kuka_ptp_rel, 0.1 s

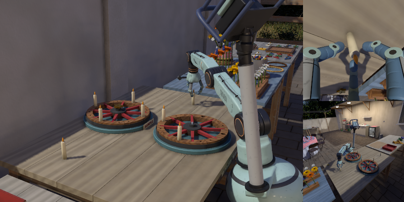R joints 49 59 24 2 82 42, 443 -560 82, 0 -17 -98, -1 -98 17, 40, tips 0 -28 147, 24 14 146, -24 14 146. Torso joints 158. Base. Camera -270 1340 753, 45 -83 -34, -88 -48 1

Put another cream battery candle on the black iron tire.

PTP_REL {A1 -0.06, A2 0.18, A3 -0.15, A4 -0.01, A5 -0.03, A6 0.05}
GRIP(40.4)
